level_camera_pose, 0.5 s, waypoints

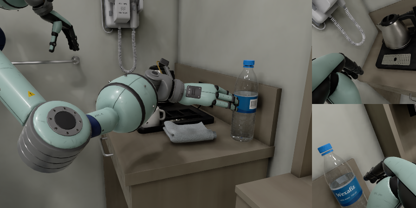R 185 191 712, 59 48 65, 79 -17 -59, 96, tips 15 -12 123, 21 101 126, 4 106 125, -12 107 122. L -338 43 913, 0 100 0, -44 0 -90, 96, tips 15 12 123, 21 -106 124, 4 -106 125, -13 -107 122. Camera 1135, 0 27 96, 100 0 0
R546548428559548565579483441096t500500500i500500500m500500500r500500500 L416511478500600500456500410096t500500500i500500500m500500500r500500500

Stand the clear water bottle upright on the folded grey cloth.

R549544423580518557558500418096i500504499m500501500
